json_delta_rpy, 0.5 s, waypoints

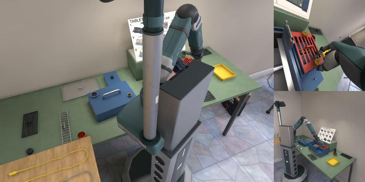R 134 -575 157, -2 -1 -100, 13 -99 1, 7, tips 0 30 125, 30 60 126, 7 45 70. Base. Camera -328 499 960, 52 -51 -69, -72 -69 -3

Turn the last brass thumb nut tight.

{"arm": {"position": {"x": -0.1, "y": 0.0, "z": -0.1}, "rotation": {"roll": 0.0, "pitch": 0.1, "yaw": -0.1}, "grip": 0.00, "thumb": {"thumb_x": 16.4, "thumb_y": 14.0, "thumb_z": -2.6}, "index": {"index_x": -8.4, "index_y": -15.8, "index_z": -4.9}, "middle": {"middle_x": 0.0, "middle_y": -0.1, "middle_z": -0.8}}}
